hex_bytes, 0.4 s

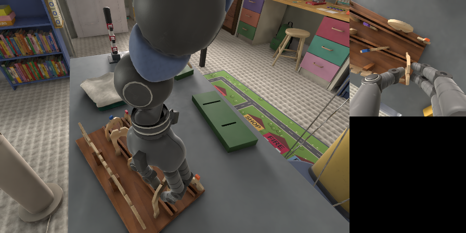R -22 394 209, 6 100 -3, 87 -6 -48, 12, tips 0 -17 176, 15 17 178, -15 17 178. Camera 500, 1 67 74, 100 -2 0

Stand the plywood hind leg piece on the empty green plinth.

8017FE829800800800E8C8007E580C80081680B80081980C
